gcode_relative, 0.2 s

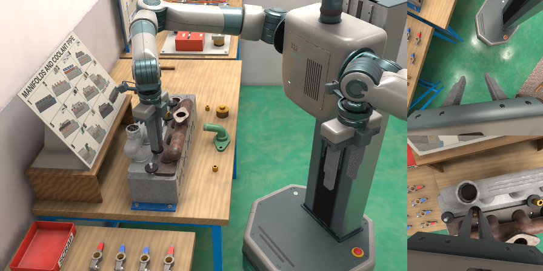R 608 -108 153, 0 0 -100, -82 -57 0, 17. L 354 404 288, 0 0 -100, -100 2 0, 58. Base. Camera 955 901 970, -36 -71 -60, -87 48 -4

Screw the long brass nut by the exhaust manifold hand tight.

T1 G91 G1 X0.3 Y0.2 Z-0.3 A-0.2 B-0.1 C-21.3 S0.3
